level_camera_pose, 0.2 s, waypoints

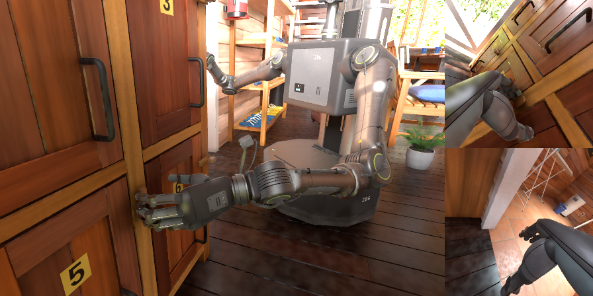R -188 226 1405, 0 100 0, -92 0 -39, 114, tips 18 -13 147, 25 124 148, 5 125 149, -15 125 145, -33 123 122. L -137 272 483, -85 15 51, 50 -8 86, 80, tips 18 -4 148, 25 -100 150, 5 -105 149, -15 -109 145, -32 -108 129. Camera 737, 0 34 94, 100 0 0
R453557601500600500408500461114t500500500i500500500m500500500r500500500l500500500 L466568371415515551550492586080t500500500i500500500m500500500r500500500l500500500

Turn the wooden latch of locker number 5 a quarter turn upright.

L473569365415516551550491586104t500512500i499484500m500486500r500489500l499491496
